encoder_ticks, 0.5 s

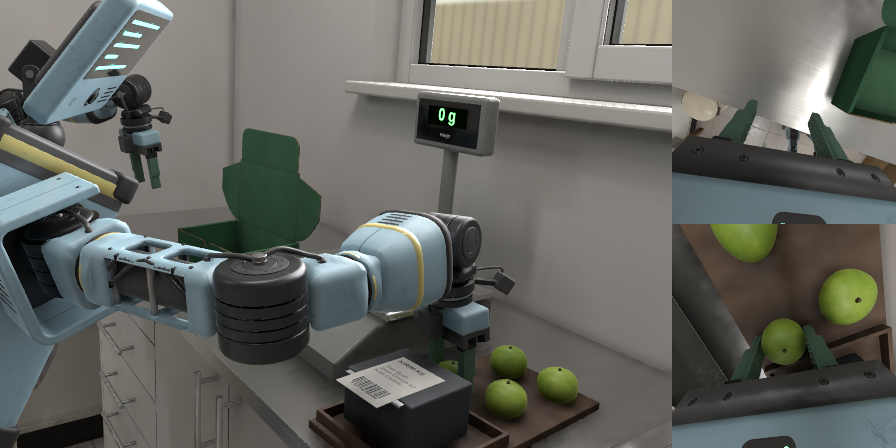R joints 137 83 -103 88 -93 89 -161, 467 -598 34, 10 -8 -99, -25 -97 6, 52. L joints 153 60 -99 116 -74 96 -125, 454 293 170, 17 0 -99, 0 -100 0, 69. Torso joints 380. Base. Camera -229 -1063 464, 67 70 -25, 73 -68 5
3603,2988,872,3048,988,3064,219,52,3787,2734,923,3363,1205,3138,630,69,380,0,0,2048

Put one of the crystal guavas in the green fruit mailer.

3649,2965,932,3019,992,3170,206,49,3787,2734,923,3363,1205,3138,630,69,380,0,0,2048
